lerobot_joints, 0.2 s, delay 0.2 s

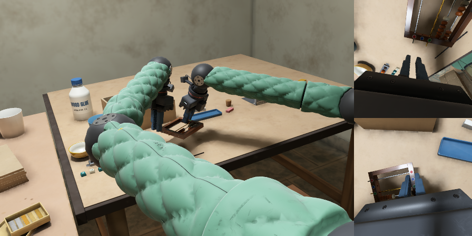R joints 72 19 -66 63 60 -72 15, 1078 -64 71, 40 18 -90, 41 -91 0, 12. L joints 83 12 -79 50 72 -101 -31, 1023 83 97, -7 18 -98, -92 -39 -1, 15. Torso joints 590. Camera 19 431 597, 84 -36 -41, -42 -90 -8
{"right_j1.pos": 72.5, "right_j2.pos": 18.8, "right_j3.pos": -65.8, "right_j4.pos": 62.8, "right_j5.pos": 59.6, "right_j6.pos": -72.4, "right_j7.pos": 15.3, "right_grip.pos": 11, "left_j1.pos": 82.8, "left_j2.pos": 12.0, "left_j3.pos": -79.1, "left_j4.pos": 50.1, "left_j5.pos": 72.0, "left_j6.pos": -101.4, "left_j7.pos": -30.7, "left_grip.pos": 13, "t1.pos": 590.2}

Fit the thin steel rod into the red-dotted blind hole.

{"right_j1.pos": 70.8, "right_j2.pos": 17.4, "right_j3.pos": -65.6, "right_j4.pos": 58.3, "right_j5.pos": 61.6, "right_j6.pos": -68.8, "right_j7.pos": 6.9, "right_grip.pos": 0, "left_j1.pos": 82.4, "left_j2.pos": 16.2, "left_j3.pos": -78.4, "left_j4.pos": 57.3, "left_j5.pos": 73.1, "left_j6.pos": -103.0, "left_j7.pos": -28.0, "left_grip.pos": 13, "t1.pos": 590.3}
